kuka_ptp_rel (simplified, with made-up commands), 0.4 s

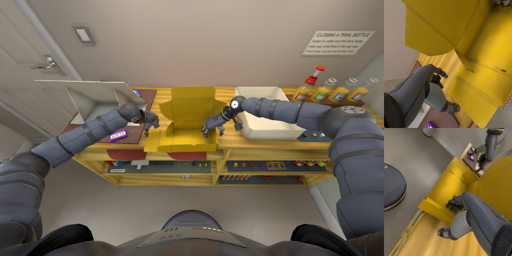R joints 79 35 -104 80 112 -48 -58, 540 -116 876, 0 -10 -99, -1 99 -10, 61, tips 14 7 125, 21 84 126, 4 83 126, -12 84 122, -28 84 110. L joints 50 47 -63 102 43 -67 26, 560 214 902, -4 18 -98, -91 39 11, 53, tips 15 0 125, 15 -93 126, 7 -43 74, -10 -40 66, -22 -39 59. Torso joints 756. Base. Head 0 52. Camera 126 0 1461, 62 0 -78, 0 -100 0

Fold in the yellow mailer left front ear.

R: PTP_REL {A1 -0.38, A2 -0.23, A3 0.12, A4 0.01, A5 -0.09, A6 0.43, A7 0.15}
R: GRIP(81.5)
R: SET_middle({middle_x 0.1, middle_y 3.1, middle_z -0.7})
R: SET_ring({ring_x -1.0, ring_y 2.3, ring_z 0.5})
R: SET_little({little_x 0.7, little_y 1.3, little_z -1.3})
L: PTP_REL {A1 2.39, A2 3.63, A3 -0.30, A4 8.15, A5 7.44, A6 6.11, A7 -17.89}
L: GRIP(52.8)
